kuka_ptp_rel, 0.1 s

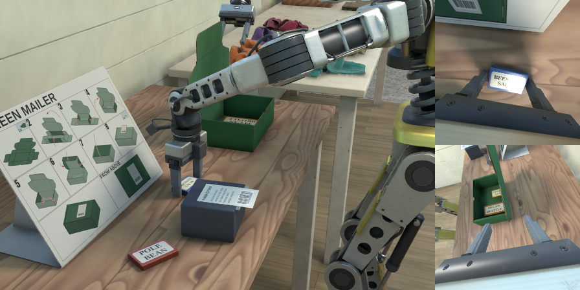R joints 83 34 -81 43 127 -87 -87, 582 -205 228, -6 70 -71, 100 7 -1, 69. L joints 76 56 -105 77 88 -62 15, 467 381 13, 0 0 -100, -12 -99 0, 80. Torso joints 435. Base. Camera -26 1405 612, 35 -85 -40, -93 -38 0

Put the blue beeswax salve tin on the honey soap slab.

L: PTP_REL {A1 -0.04, A2 -0.03, A3 0.01, A4 -0.06, A5 0.01, A6 0.01, A7 -0.03}
L: GRIP(67.8)
